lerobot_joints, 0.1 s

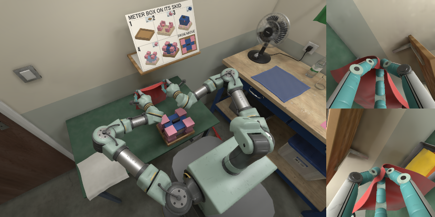R joints 100 26 -112 116 40 -102 -39, 655 -95 261, 98 0 -17, -17 0 -98, 0, tips 0 -9 148, 5 6 148, -6 5 149. L joints 98 28 -109 117 40 -102 -43, 655 100 269, 98 0 -17, 17 0 98, 2, tips 0 7 148, 7 -6 148, -8 -7 149. Torso joints 327. Base. Camera 12 289 993, 51 -30 -81, -50 -86 0
{"right_j1.pos": 99.6, "right_j2.pos": 26.4, "right_j3.pos": -111.7, "right_j4.pos": 115.9, "right_j5.pos": 40.5, "right_j6.pos": -102.1, "right_j7.pos": -39.5, "right_grip.pos": 0, "right_thumb_x.pos": 0.0, "right_thumb_y.pos": -8.6, "right_thumb_z.pos": 148.1, "right_index_x.pos": 4.8, "right_index_y.pos": 5.7, "right_index_z.pos": 147.9, "right_middle_x.pos": -6.1, "right_middle_y.pos": 5.3, "right_middle_z.pos": 148.8, "left_j1.pos": 98.4, "left_j2.pos": 28.5, "left_j3.pos": -108.6, "left_j4.pos": 116.7, "left_j5.pos": 40.4, "left_j6.pos": -102.1, "left_j7.pos": -42.8, "left_grip.pos": 1, "left_thumb_x.pos": 0.0, "left_thumb_y.pos": 6.7, "left_thumb_z.pos": 148.4, "left_index_x.pos": 7.0, "left_index_y.pos": -6.5, "left_index_z.pos": 148.4, "left_middle_x.pos": -8.4, "left_middle_y.pos": -6.9, "left_middle_z.pos": 148.7, "t1.pos": 326.8, "forward.pos": 0.0, "left.pos": 0.0, "turn_left.pos": 0.0}

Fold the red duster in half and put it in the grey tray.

{"right_j1.pos": 99.7, "right_j2.pos": 26.3, "right_j3.pos": -111.6, "right_j4.pos": 116.0, "right_j5.pos": 40.7, "right_j6.pos": -102.6, "right_j7.pos": -39.4, "right_grip.pos": 0, "right_thumb_x.pos": 0.0, "right_thumb_y.pos": 3.5, "right_thumb_z.pos": 142.3, "right_index_x.pos": -6.6, "right_index_y.pos": -3.9, "right_index_z.pos": 140.2, "right_middle_x.pos": 7.7, "right_middle_y.pos": -4.5, "right_middle_z.pos": 140.1, "left_j1.pos": 98.4, "left_j2.pos": 28.7, "left_j3.pos": -108.6, "left_j4.pos": 117.1, "left_j5.pos": 40.4, "left_j6.pos": -102.2, "left_j7.pos": -42.7, "left_grip.pos": 0, "left_thumb_x.pos": 0.0, "left_thumb_y.pos": -5.2, "left_thumb_z.pos": 142.4, "left_index_x.pos": -5.6, "left_index_y.pos": 3.3, "left_index_z.pos": 139.7, "left_middle_x.pos": 5.0, "left_middle_y.pos": 3.0, "left_middle_z.pos": 139.8, "t1.pos": 326.8, "forward.pos": 16.4, "left.pos": -44.1, "turn_left.pos": 0.0}
